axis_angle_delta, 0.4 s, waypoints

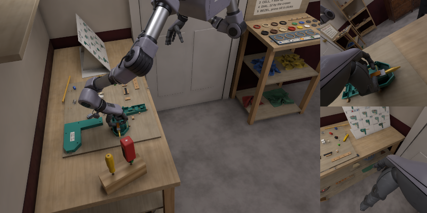R 222 -64 1048, -37 43 -82, 92 6 -39, 96, tips 15 -12 123, 26 105 124, 5 106 125, -16 106 122, -40 102 103. L 119 573 903, -7 4 -100, 49 87 0, 9, tips 16 -30 109, 22 -63 109, 5 -44 74, -11 -40 66, -27 -38 60. Base. Camera -619 1124 1846, 47 -56 -68, -79 -61 -4

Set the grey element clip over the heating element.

right position: 0.0 0.0 0.0
left position: 0.0 0.0 2.8; rotation: -0.09 -0.63 0.77 0.5; gripper: 0.9; thumb: 0.0 0.0 0.0; index: 0.0 0.1 0.0; middle: 0.0 0.0 0.0; ring: 0.0 0.0 0.0; little: 0.0 0.0 0.0
base: 0.0 0.0 0.0
